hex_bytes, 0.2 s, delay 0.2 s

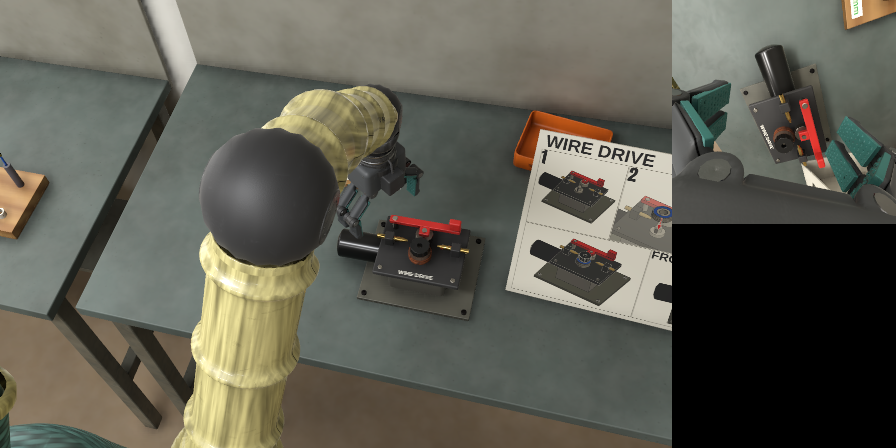R -30 1070 739, -1 100 0, 77 0 64, 112. Base. Camera 2084, -8 83 55, 100 10 0

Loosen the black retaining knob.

7378BC845807802AA5002800800800
